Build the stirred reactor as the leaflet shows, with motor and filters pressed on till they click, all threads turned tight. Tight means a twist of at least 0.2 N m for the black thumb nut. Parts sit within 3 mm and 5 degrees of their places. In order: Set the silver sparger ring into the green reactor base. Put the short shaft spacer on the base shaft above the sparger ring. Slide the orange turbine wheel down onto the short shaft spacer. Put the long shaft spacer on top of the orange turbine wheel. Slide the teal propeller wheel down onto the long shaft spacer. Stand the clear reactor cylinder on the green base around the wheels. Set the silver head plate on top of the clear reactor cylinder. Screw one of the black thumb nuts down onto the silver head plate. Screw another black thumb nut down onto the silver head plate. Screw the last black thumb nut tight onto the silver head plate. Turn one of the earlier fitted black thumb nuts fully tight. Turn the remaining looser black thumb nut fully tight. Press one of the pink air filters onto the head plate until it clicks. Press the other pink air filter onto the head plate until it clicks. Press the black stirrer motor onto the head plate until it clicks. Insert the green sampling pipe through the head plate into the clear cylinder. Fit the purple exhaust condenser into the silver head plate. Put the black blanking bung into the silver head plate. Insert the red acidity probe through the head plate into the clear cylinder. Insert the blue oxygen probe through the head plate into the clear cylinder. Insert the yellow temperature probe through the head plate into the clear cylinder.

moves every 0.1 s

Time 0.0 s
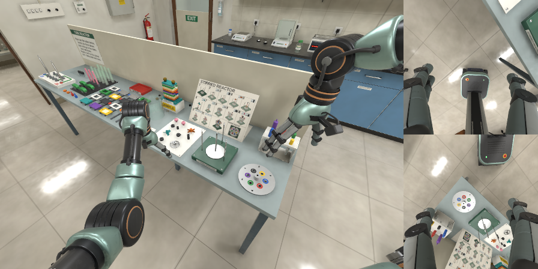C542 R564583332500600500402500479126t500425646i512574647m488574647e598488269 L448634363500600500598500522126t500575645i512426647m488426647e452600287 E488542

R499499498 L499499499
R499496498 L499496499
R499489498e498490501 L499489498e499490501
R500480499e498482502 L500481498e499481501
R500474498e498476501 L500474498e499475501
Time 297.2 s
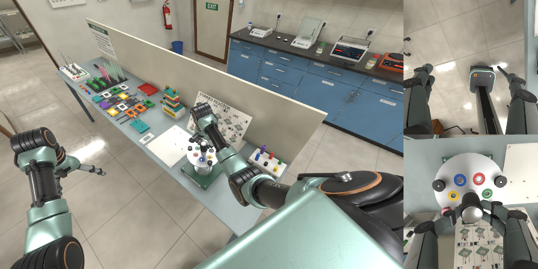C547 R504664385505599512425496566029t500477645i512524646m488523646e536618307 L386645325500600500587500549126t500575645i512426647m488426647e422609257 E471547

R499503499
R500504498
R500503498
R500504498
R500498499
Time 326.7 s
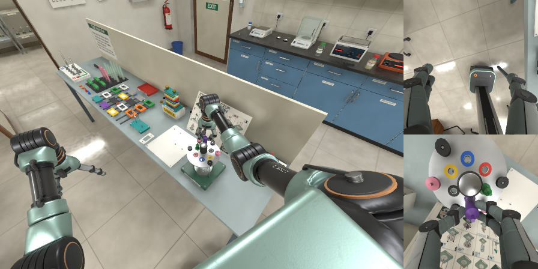C547 R506666397495600502402495520015t500483645i512515646m488516646e538607321 L386646325500600500587500549126t500575645i512426647m488426647e422610257 E471547

R500503498
hold
hold
hold
R501499499
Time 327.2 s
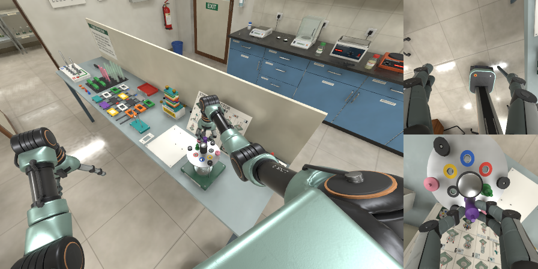C547 R506667397495600502402495520015t500483645i512515646m488516646e538607321 L386646325500600500587500549126t500575645i512426647m488426647e422610257 E471547

R501500499
R501504499
R500506498t500506498i500496499m500495499
R500504498t500501500i500499500m500499500
Rt500499500i500501500m500501500
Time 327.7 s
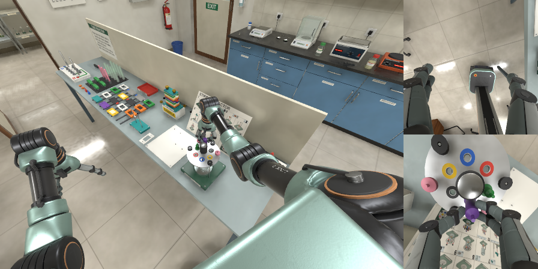C547 R506669397495600502402495520016t500483645i512516646m488516647e537607321 L386646325500600500587500549126t500575645i512426647m488426647e422610257 E471547

Rt500497500i500503500m500503500
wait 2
Rt500499500i500502500m500502500
Rt500499500
Rt500499500
Ri500501500
Rt500499500
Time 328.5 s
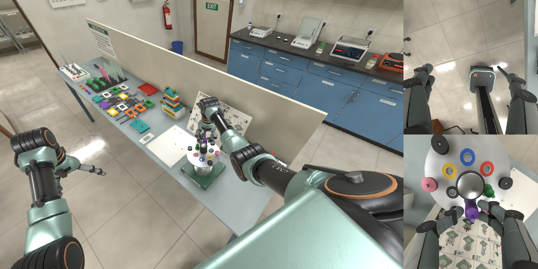C547 R506669397495600502402495520024t500479645i512520647m488520647e538607321 L386645325500600500587500549126t500575645i512426647m488426647e422610257 E471547

hold
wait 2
R500492498
R501485498
R503474498500501500500
R508468496500503500500
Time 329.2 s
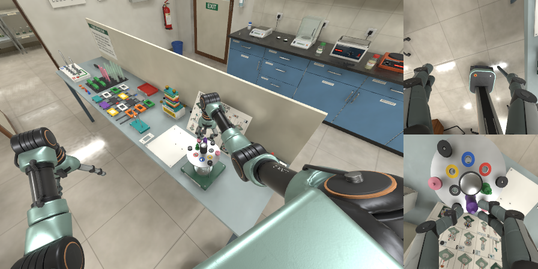C547 R506662397495600502402495521024t500478645i512520647m488520647e539607321 L386646325500600500587500549126t500575645i512426647m488426647e422610257 E471547

R524477489500511500500
R541493482500519500500
R551505479500523500500
R552508479500524501500
R551510479499524501500
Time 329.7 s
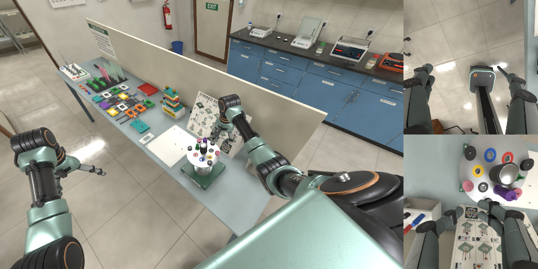C547 R528661388495600504415494553024t500478645i512520647m488520647e558615314 L386645325500600500587500549126t500575645i512426647m488426647e422610257 E471547

R551511479499524500500
R550511480500524500500
R551512479500524500500
R549511480500524500500
R550512480500524500500
